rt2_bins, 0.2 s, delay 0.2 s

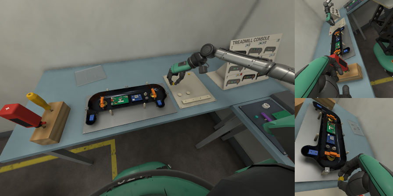R 503 -289 98, 0 0 -100, 50 86 0, 5, tips 15 37 124, 24 58 126, 6 56 125, -10 41 59, -22 40 54. L 342 460 223, -1 0 -100, -26 97 0, 16, tips 17 -25 107, 17 -68 108, 6 -43 74, -10 -41 66, -21 -39 59. Base. Head -15 47. Camera 117 -20 515, 59 -18 -79, -25 -97 2

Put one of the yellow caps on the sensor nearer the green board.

0 122 166 128 128 128 128 255 128 128 128 128 128 128 128 128 128 128 128 128 128 128 128 128 128 128 128 128 128 214 128 128 128 128 128 128 128 128 128 128 128 128 128 128 128 128 128 128 128 128
